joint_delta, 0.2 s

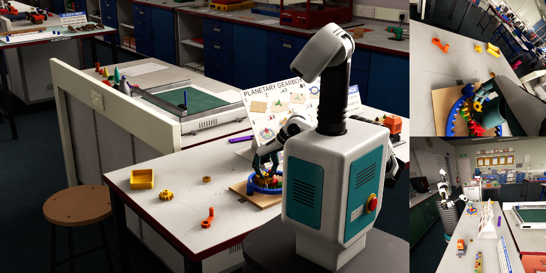R joints 5 52 118 64 -75 -10, 440 -340 87, 1 0 -100, 83 56 1, 15, tips 14 32 124, 23 60 125, 6 63 125, -10 43 56, -22 42 51. Torso joints 420. Base. Camera -546 894 885, 67 -64 -38, -70 -71 -3

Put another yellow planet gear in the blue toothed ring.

R499496491505502481485t500509497i500498500m500494498r500500500l501499500 B500500500
